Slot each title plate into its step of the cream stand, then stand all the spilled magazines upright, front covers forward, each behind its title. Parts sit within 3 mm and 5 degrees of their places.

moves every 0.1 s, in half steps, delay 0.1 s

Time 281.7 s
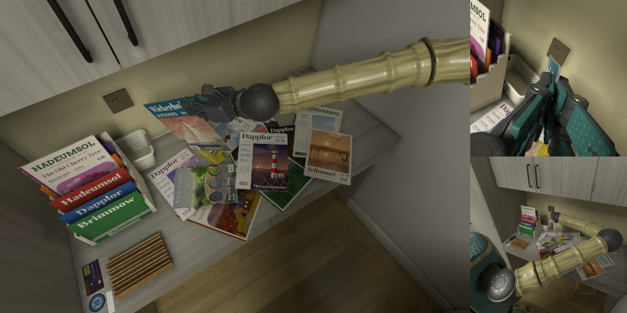C556 R456627379414537535536494593003e622578347

R467460544493462524500
R479462544494462525500
R483464545494462525500
R483466545494462525500
R482466544494462528500
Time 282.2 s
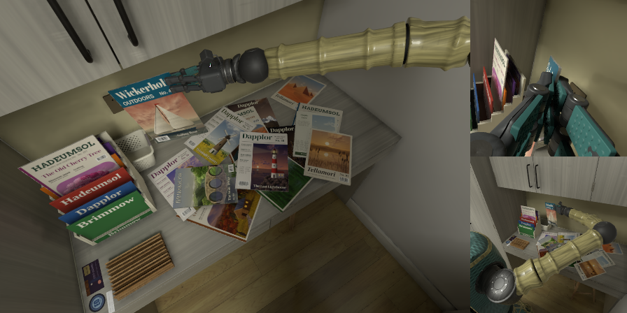C556 R447616391401516498499506600003e612573348

R482466541494462528500
R482466541494462525500
R482464541494464525500
R482468535494468525500
R484472530494472523500
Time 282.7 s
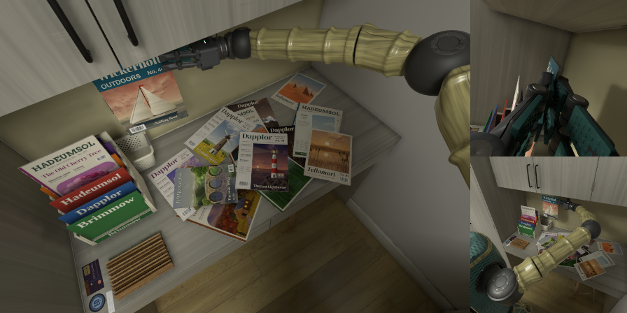C556 R442606403408491463462506592003e590584351

R490478521496480516500
R493486513497488511500
R497492503499494507500
hold
R500500500499500501500
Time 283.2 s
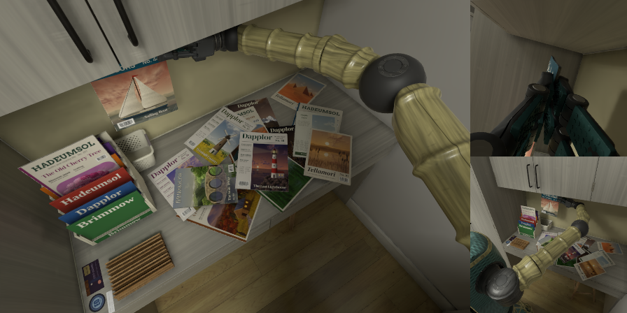C556 R440602408415481450449504586003e571593350

hold
hold
R484498490499498501500
R472498480499496504500
R460500475
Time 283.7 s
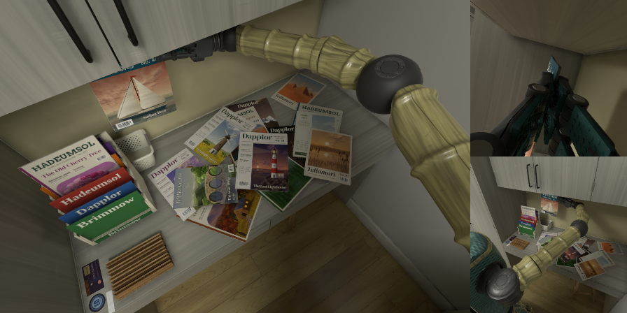C556 R438602407416480449448504585002e569594350

R458500475
R460496475
R460496475
R458498475
R455500472499500501500
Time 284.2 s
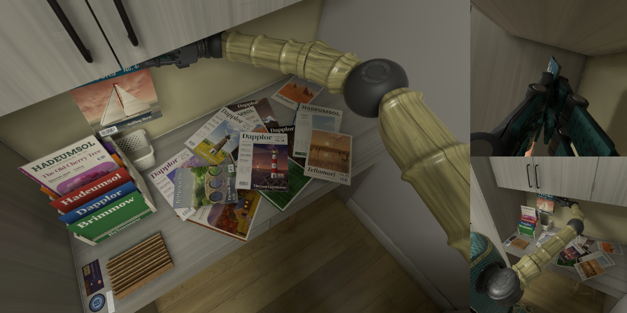C556 R427602400417480449447503585002e562594348

R448500467
R441500463497500503500
R439504462
R436508462499500504500
R435512460
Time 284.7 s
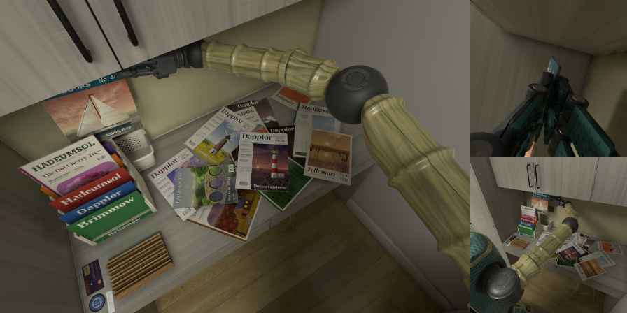C556 R412604391417478449447504585002e553595346

R432516458497500503500
R429520458
R431520459497502503500
R436514462
R448510467
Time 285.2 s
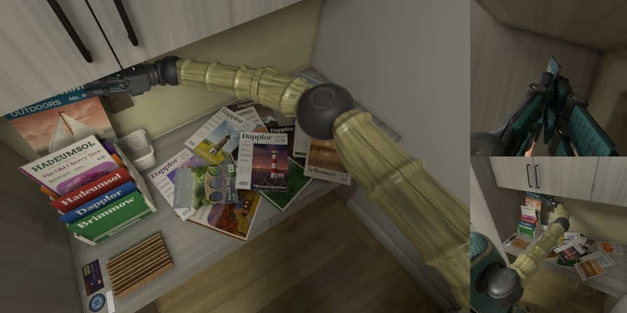C556 R393609380417476449447504585002e538601340

R460504475
R472500483
R484498490
hold
R501498499500500503500
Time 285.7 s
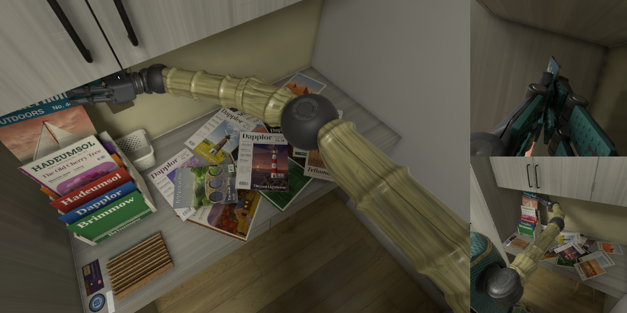C556 R385610375417476450447504585002e530603336

hold
hold
R497514503
R496530507500502500500
R497534506
